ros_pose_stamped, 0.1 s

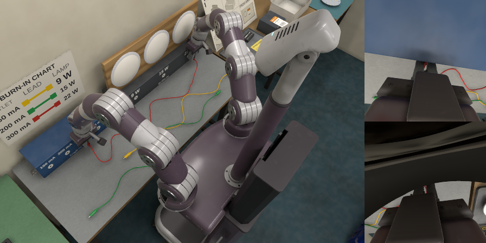R 499 -438 53, 16 1 -99, 0 -100 -1, 12. L 496 247 52, 17 0 -99, 0 -100 0, 12. Base. Camera -131 469 1118, 32 -45 -84, -76 -65 6
right_pose: {position: {x: 0.4988, y: -0.4381, z: 0.0526}, orientation: {x: -0.997, y: -0.002, z: -0.082, w: 0.003}}
right_gripper: {position: 0.0116}
left_pose: {position: {x: 0.4958, y: 0.2468, z: 0.0520}, orientation: {x: -0.996, y: -0.002, z: -0.086, w: 0.000}}
left_gripper: {position: 0.0116}
base: {forward: 0.0000, left: 0.0000, turn_left: 0.000}

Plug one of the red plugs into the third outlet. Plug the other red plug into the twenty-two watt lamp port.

right_pose: {position: {x: 0.5096, y: -0.4382, z: 0.0537}, orientation: {x: -0.996, y: -0.002, z: -0.088, w: 0.002}}
right_gripper: {position: 0.0000}
left_pose: {position: {x: 0.5065, y: 0.2472, z: 0.0530}, orientation: {x: -0.996, y: -0.001, z: -0.093, w: -0.001}}
left_gripper: {position: 0.0000}
